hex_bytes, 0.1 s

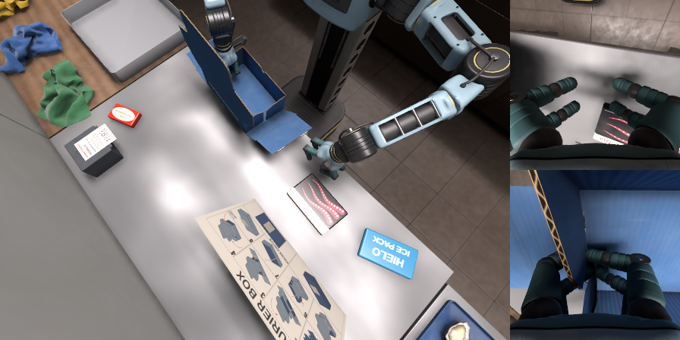R -119 740 628, -1 100 1, 59 2 -81, 0, tips 20 -20 132, 19 -5 110, -19 6 121, -19 -9 122. L 191 729 266, -19 97 18, 71 26 -65, 41, tips 19 28 112, 19 -29 113, -19 -28 113, -19 28 113. Base. Camera 1577, -2 95 31, 100 2 0

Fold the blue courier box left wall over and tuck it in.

800800800800800800EBF80080080080080080080080080080080080084B7A685E8037F97E3A24800800800800800800800800800800800800800800800
